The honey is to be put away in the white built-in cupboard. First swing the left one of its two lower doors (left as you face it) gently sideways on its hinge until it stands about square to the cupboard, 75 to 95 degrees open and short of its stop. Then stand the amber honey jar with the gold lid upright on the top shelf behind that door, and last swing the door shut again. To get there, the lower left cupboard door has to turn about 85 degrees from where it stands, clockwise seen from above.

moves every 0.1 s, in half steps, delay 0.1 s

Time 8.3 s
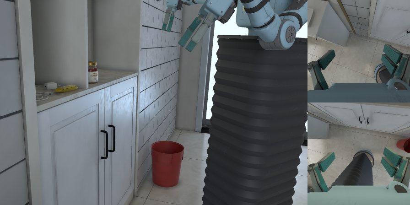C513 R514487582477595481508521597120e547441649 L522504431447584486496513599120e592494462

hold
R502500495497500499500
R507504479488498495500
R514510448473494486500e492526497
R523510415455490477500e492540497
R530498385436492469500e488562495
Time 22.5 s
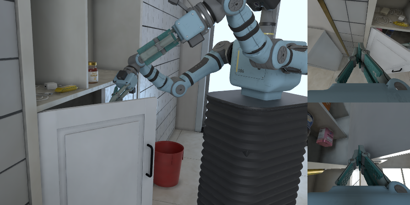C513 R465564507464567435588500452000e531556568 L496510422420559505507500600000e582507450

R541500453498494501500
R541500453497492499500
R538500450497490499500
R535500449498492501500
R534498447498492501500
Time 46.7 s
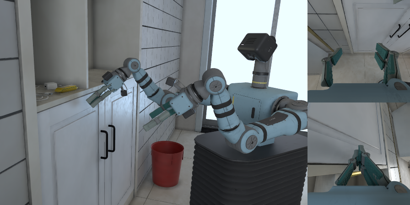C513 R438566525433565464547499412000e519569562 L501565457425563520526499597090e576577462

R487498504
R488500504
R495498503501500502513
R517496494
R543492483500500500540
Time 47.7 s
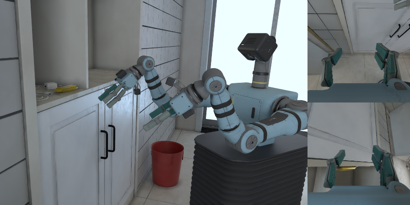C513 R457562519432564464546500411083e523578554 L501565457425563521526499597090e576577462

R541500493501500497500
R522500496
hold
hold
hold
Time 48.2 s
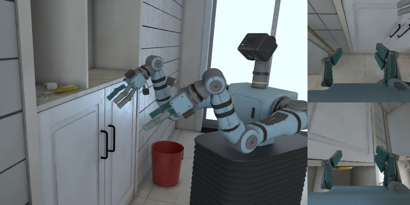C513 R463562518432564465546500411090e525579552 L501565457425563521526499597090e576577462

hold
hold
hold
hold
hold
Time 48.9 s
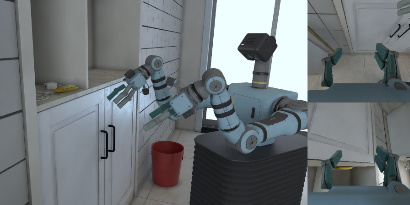C513 R463562518432565465546500411090e525579552 L501565457425563521526499597090e576577462

done
